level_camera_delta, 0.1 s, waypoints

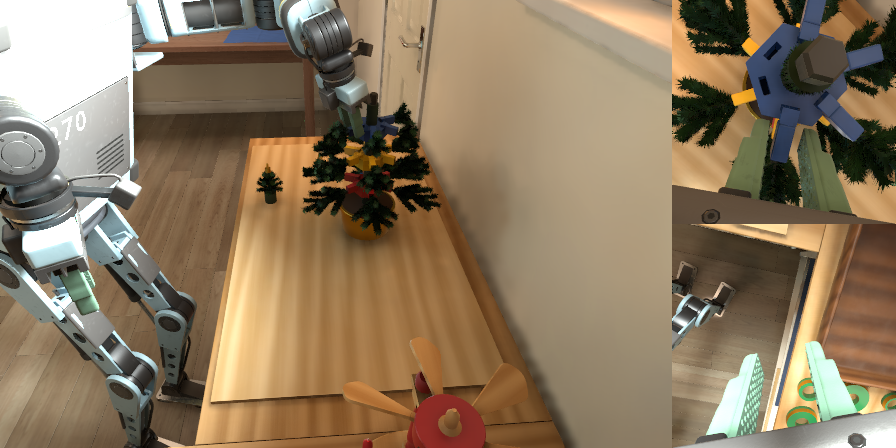R -310 403 387, 0 100 1, 49 0 -87, 34. L 38 409 866, 25 95 20, 57 2 -82, 24. Base. Camera 700, 0 61 79, 100 0 0

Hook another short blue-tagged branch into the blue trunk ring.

R500500500500500500500 L499496500500500500510 B500500500
